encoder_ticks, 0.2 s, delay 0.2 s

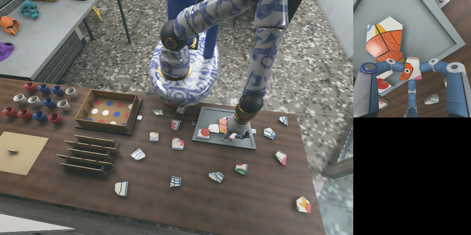R joints -83 47 -38 121 57 33 -18, 306 297 43, 0 0 -100, 94 34 0, 33, tips 0 -25 132, 21 12 132, -21 12 132. Torso joints 588. Base. Camera 684 108 753, -52 -8 -85, -15 99 0
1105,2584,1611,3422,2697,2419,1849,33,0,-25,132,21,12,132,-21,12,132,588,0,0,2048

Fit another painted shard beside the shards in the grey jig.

1039,2594,1641,3410,2702,2408,1846,19,0,-16,127,9,4,125,-10,4,126,588,0,0,2048
